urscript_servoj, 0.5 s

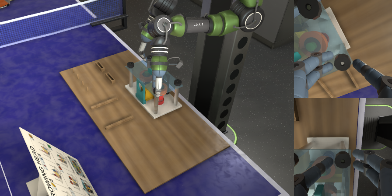R joints -53 -16 112 -30 -70 -129, 315 4 145, -2 -1 -100, -100 -9 2, 34, tips 0 -26 145, 12 25 146, -12 25 146. L joints -14 -12 109 -37 -83 -109, 413 204 145, 0 -1 -100, 54 84 -1, 34, tips 0 26 145, 12 -25 146, -12 -25 146. Torso joints 759. Base. Camera 948 938 901, -42 -62 -66, -84 54 2
servoj([-0.9217, -0.2815, 1.9603, -0.5207, -1.2272, -2.2532]) # right
rq_move(186) # right
set_thumb([0.000, -0.026, 0.145]) # right
set_index([0.012, 0.025, 0.146]) # right
set_middle([-0.012, 0.025, 0.146]) # right
servoj([-0.2486, -0.2098, 1.8980, -0.6519, -1.4563, -1.8947]) # left
rq_move(186) # left
set_thumb([0.000, 0.026, 0.145]) # left
set_index([0.012, -0.025, 0.146]) # left
set_middle([-0.012, -0.025, 0.146]) # left
set_torso([0.759])
set_base([0.000, 0.000, 0.0000])

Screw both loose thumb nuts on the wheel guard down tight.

servoj([-0.8044, -0.3366, 2.0022, -0.1437, -0.9776, -2.9174]) # right
rq_move(214) # right
set_thumb([0.000, -0.019, 0.145]) # right
set_index([0.012, 0.017, 0.146]) # right
set_middle([-0.012, 0.017, 0.146]) # right
servoj([-0.2453, -0.0666, 1.7598, -0.6755, -1.9562, -1.2834]) # left
rq_move(203) # left
set_thumb([0.000, 0.022, 0.145]) # left
set_index([0.012, -0.021, 0.146]) # left
set_middle([-0.012, -0.020, 0.146]) # left
set_base([0.000, 0.000, -0.0001])
